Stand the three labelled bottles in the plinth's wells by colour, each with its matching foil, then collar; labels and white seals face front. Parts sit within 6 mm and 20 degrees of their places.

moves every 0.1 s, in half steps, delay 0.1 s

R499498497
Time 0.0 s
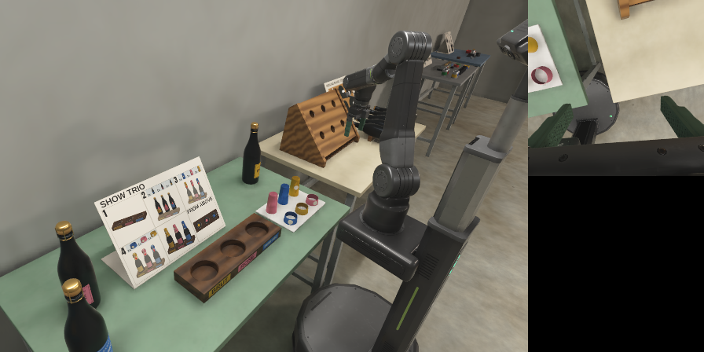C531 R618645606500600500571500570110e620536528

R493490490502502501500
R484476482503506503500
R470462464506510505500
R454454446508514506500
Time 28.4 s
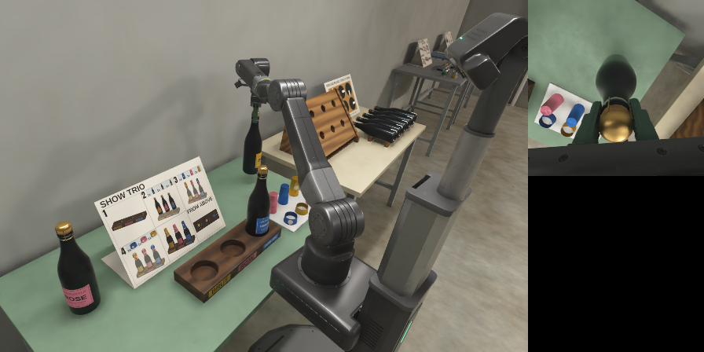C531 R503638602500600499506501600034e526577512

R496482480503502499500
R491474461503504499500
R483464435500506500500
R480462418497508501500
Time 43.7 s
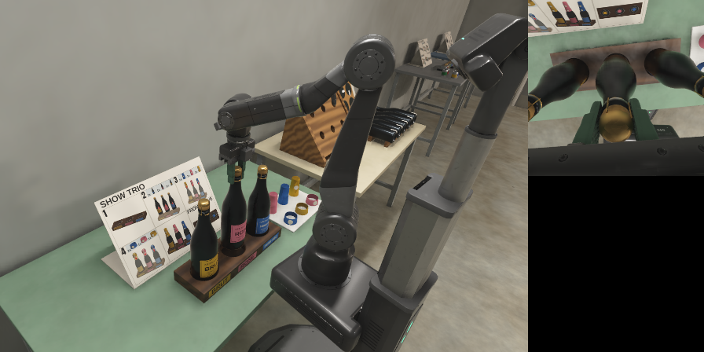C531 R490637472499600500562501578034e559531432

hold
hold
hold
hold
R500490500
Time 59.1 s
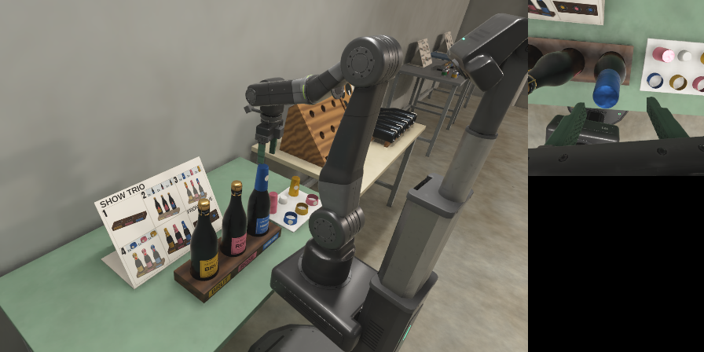C531 R515630503500600500545500590076e560531434

R542520581500466500500
R539546584501464498500
R534562579501464498500
R527576572502464501500
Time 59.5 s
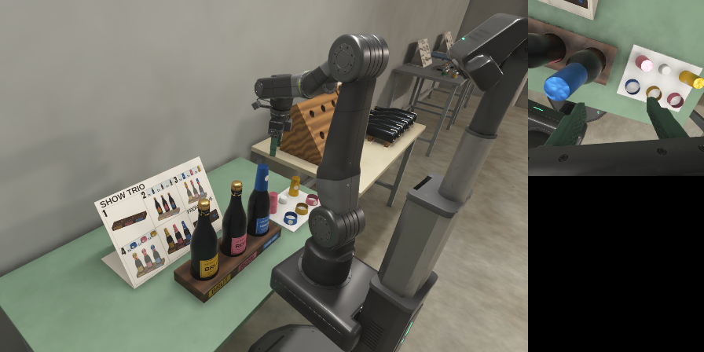C531 R523633520500600499521501598076e554532444

R520588562502464501500
R514596551503464499500
R510600542503468499500
R505604528503472499500
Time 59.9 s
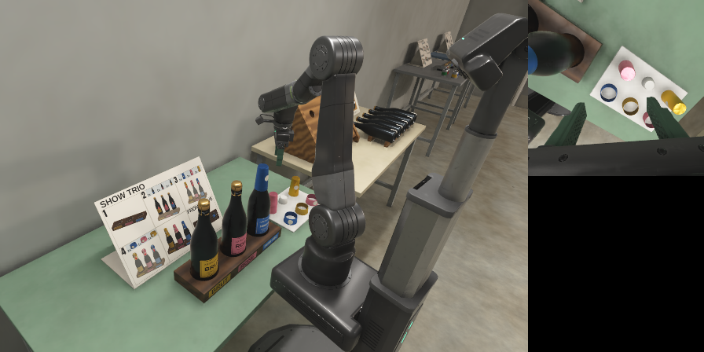C531 R528652534500600499494501600076e546537463

R504606520500476500500
R501606512500478500500
R501600507502482501500
R501576503502488501500
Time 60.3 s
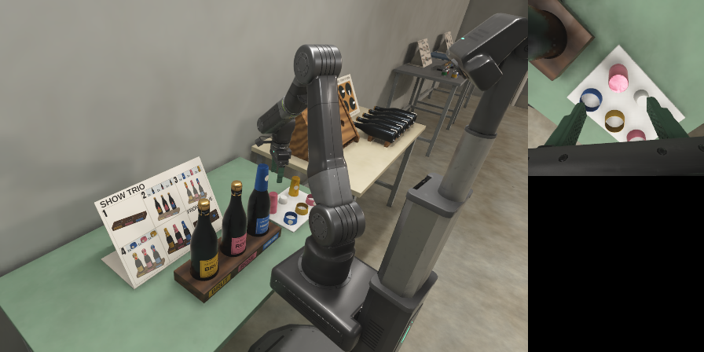C531 R528675540500600499474501597076e539546481

R501550498502492501500
R499524497
R499508497
hold
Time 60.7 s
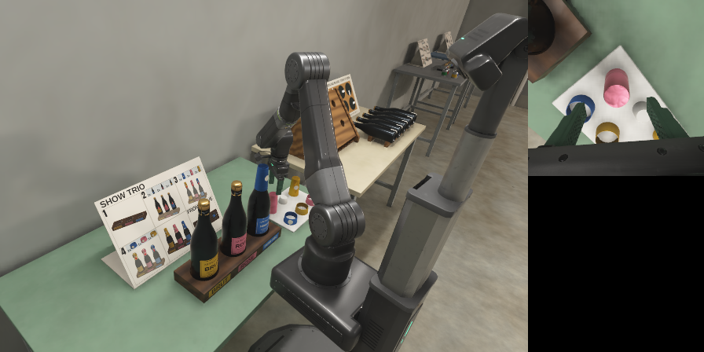C531 R528687540499600499468500595076e535552489

R501498498
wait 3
R502496496
hold
hold
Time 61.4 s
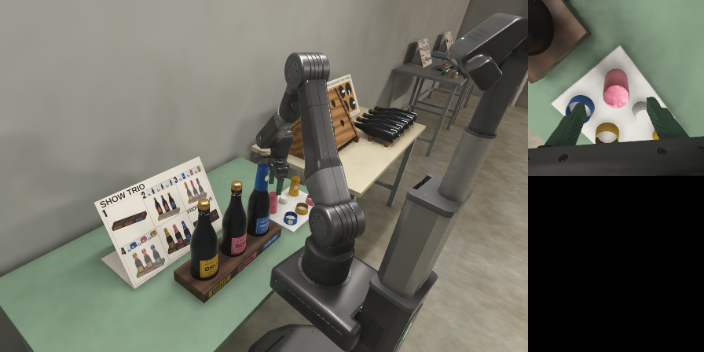C531 R528687540499600500468500595076e535552489

hold
R500520500501500498487
R500542500
R498560499
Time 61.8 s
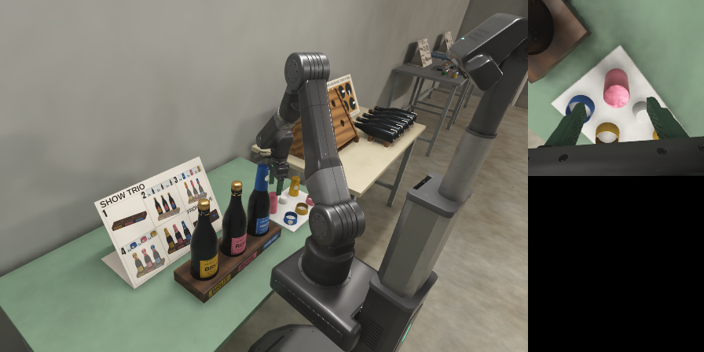C531 R528688540500600500468500595076e535553490

R501564498
R501550498
R501530498500500500460
R501512498500500500460
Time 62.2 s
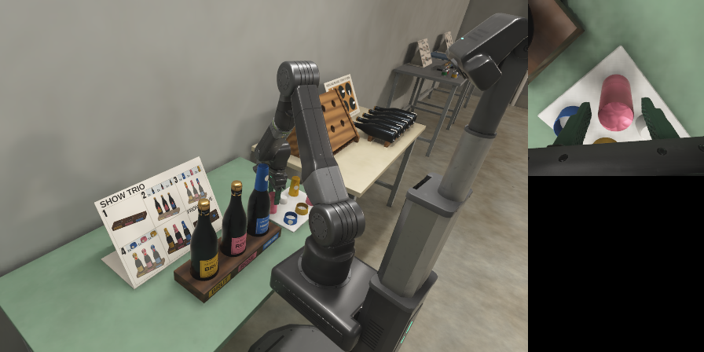C531 R528702541500600500468500595063e530561498

R501504498502500501460
R501504498502500501490
R501504498500500500490
R501502498500500500490
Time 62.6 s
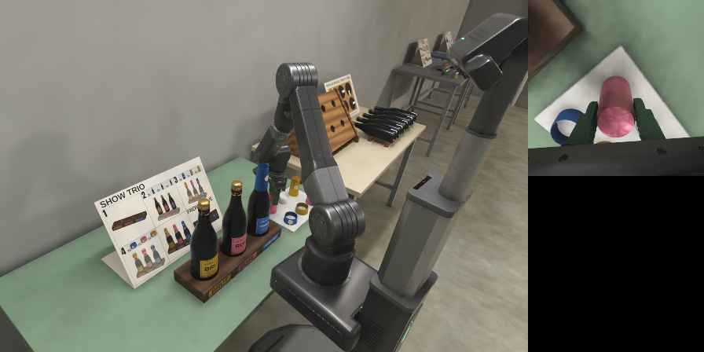C531 R528703540500600500468500595043e530562499

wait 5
R501492498
R501478498
R499460497
R499452497
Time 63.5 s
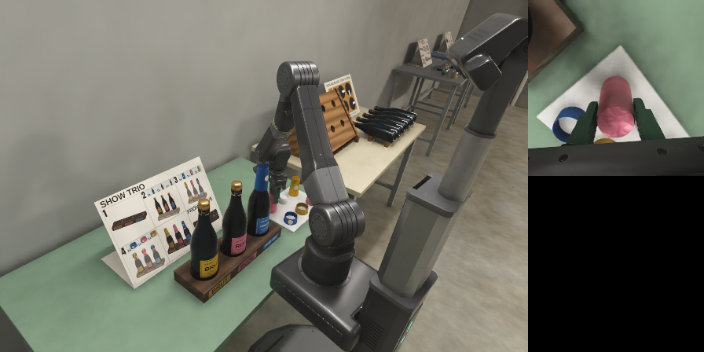C531 R528700541500600500468500595043e531560498

R501460498
R501472498
R501484498
hold
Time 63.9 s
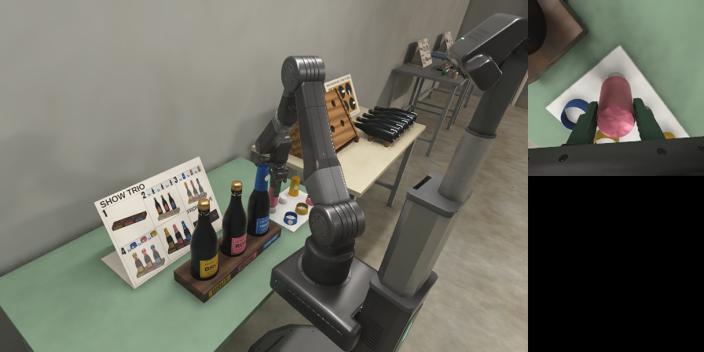C531 R528692541500600500468500595043e533555493

hold
hold
R497478497498502499500
R492454494498506499500
R479428488500510500500
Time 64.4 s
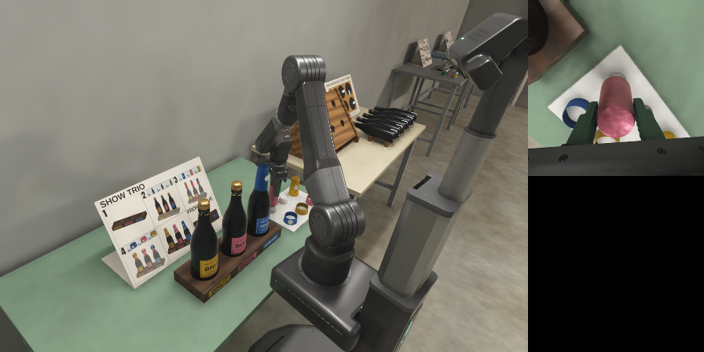C531 R528691540500600499469501595043e534554491

R466414482500516500500
R457408474500520500500
R451410467500520500500
R449412462500522500500
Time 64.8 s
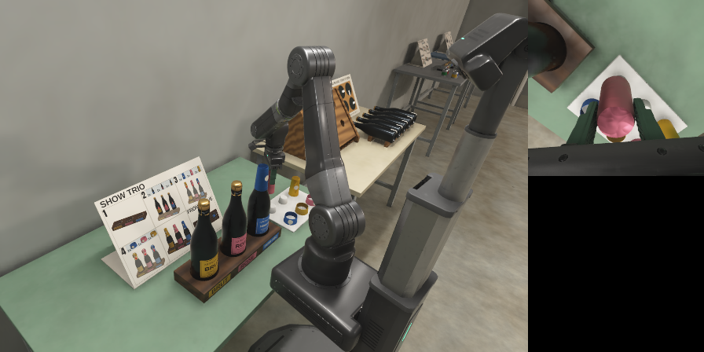C531 R521673537500600500479500598043e536545478

R451412458500522500500
R455412455500522500500
R458412452498522499500
R461412451497522501500
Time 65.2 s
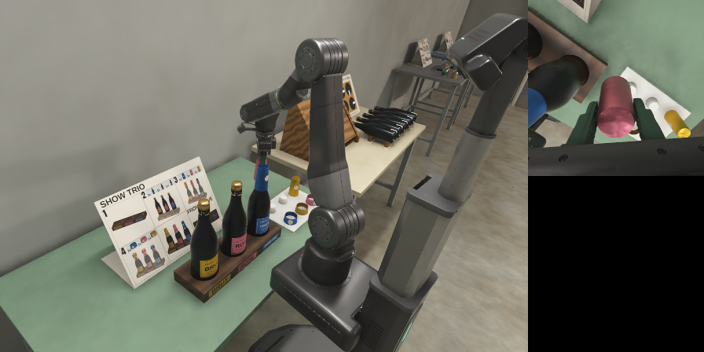C531 R511654528501600500496500600043e540538461

R461414449499522502500
R464414444500524500500
R466416440500524500500
R468420435500524500500
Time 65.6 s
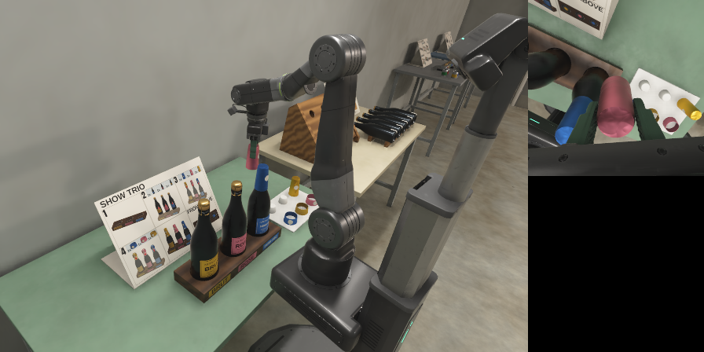C531 R502634516501600500514500599043e547533448

R469426429497526501500
R469434422497526501500
R473444415498528499500
R476462403500528500500
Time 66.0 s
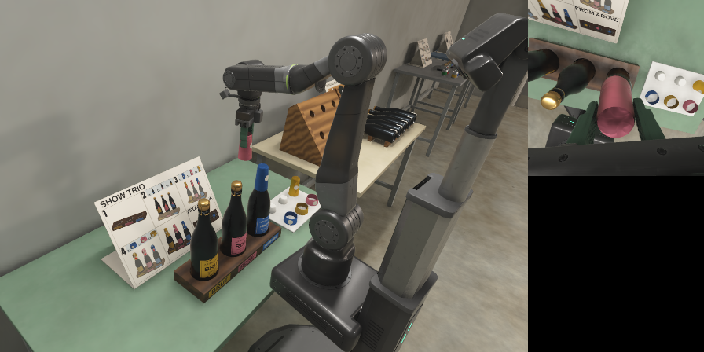C531 R495618501501600500533500594043e555531437

R480482399499528502500
R487508404497526501500
R491530414498522499500
R493540442498516499500
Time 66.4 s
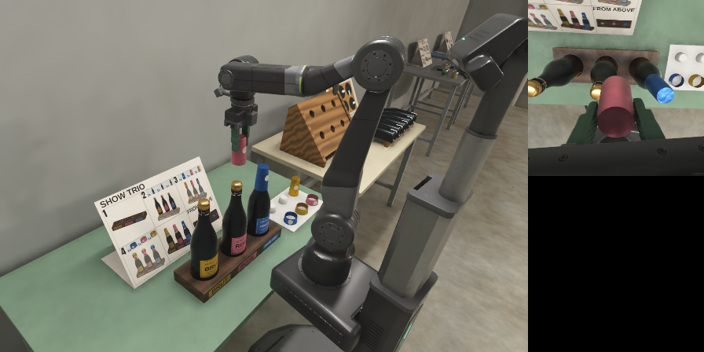C531 R491614480501600500552499585043e565531430

R498538471499510502500
R501524489
hold
R500502500
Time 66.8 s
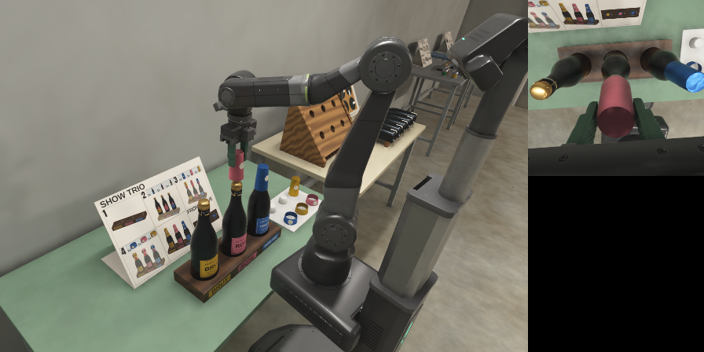C531 R491621471501600500559500581043e567531430

hold
hold
hold
hold
R499502502
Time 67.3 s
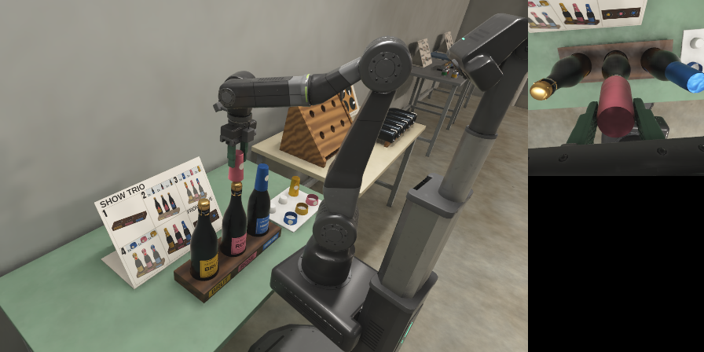C531 R491621471500600500559500581043e566531430

hold
hold
hold
R504516500
R507536499
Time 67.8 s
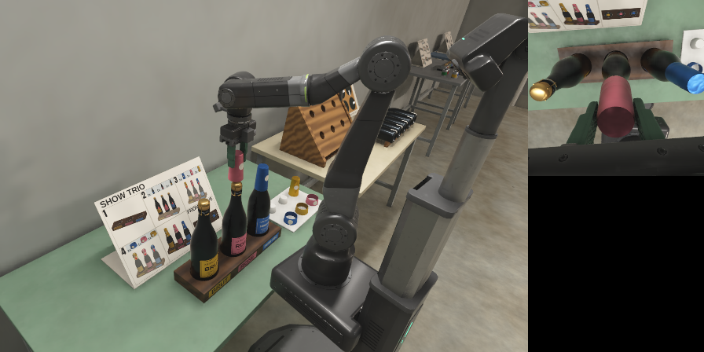C531 R490621471500600500559500581043e566531430

R504550500
R503558499
R500562500
R500562500
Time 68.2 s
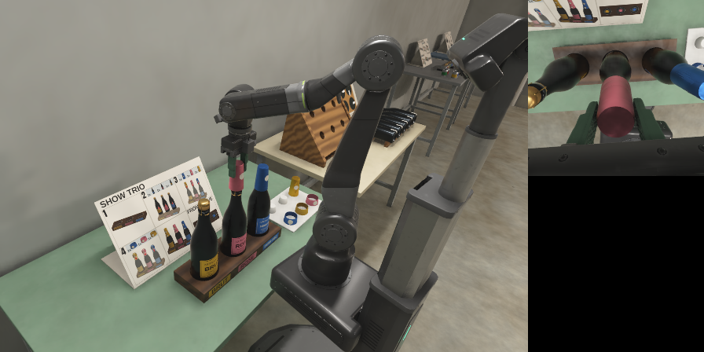C531 R491630471501600500559500581043e562531431

R500556500
R500546500
R502532501
R500520500
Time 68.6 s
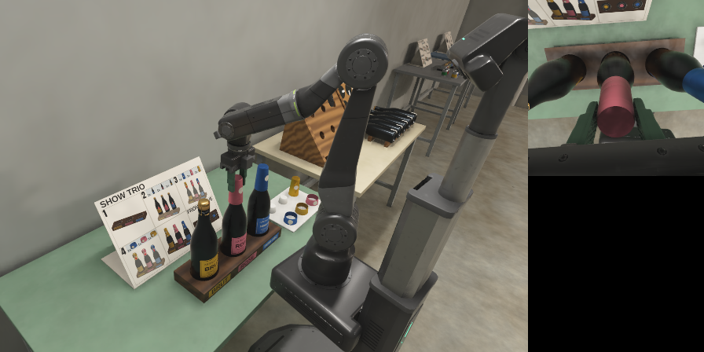C531 R491644471501600500559500581043e555531433

R500512500
R499504502
hold
hold
